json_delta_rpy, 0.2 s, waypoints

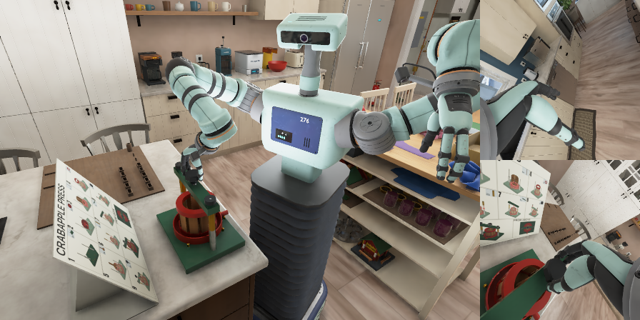R 428 -129 234, 0 -2 -100, -5 -100 2, 42, tips 7 16 106, 23 70 107, 2 71 108. L 311 392 422, 0 0 -100, -91 -42 0, 81, tips 13 10 103, 18 -89 104, 3 -90 105. Base. Camera 836 380 644, -67 -55 -49, -64 77 1

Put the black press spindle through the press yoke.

{"right": {"position": {"x": 1.2, "y": -1.4, "z": -1.2}, "rotation": {"roll": -0.1, "pitch": 0.1, "yaw": -26.3}, "grip": 0.34, "thumb": {"thumb_x": 3.0, "thumb_y": 19.0, "thumb_z": -3.0}, "index": {"index_x": -1.5, "index_y": -8.6, "index_z": -0.6}, "middle": {"middle_x": 0.8, "middle_y": -10.8, "middle_z": -1.3}}, "left": {"position": {"x": -0.1, "y": 0.0, "z": 0.3}}, "base": {"forward": 0.0, "left": 0.1, "turn_left": 0.0}}
